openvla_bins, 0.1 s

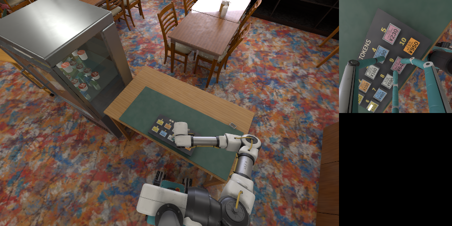R 82 206 1100, 6 39 92, -50 81 -31, 48, tips 0 -43 200, 21 12 199, -21 12 199. Base. Camera 1127, 0 -48 -88

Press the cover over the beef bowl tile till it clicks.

128 129 130 128 128 128 71 128 128 128 128 128 128 128 128 128 128 128 128
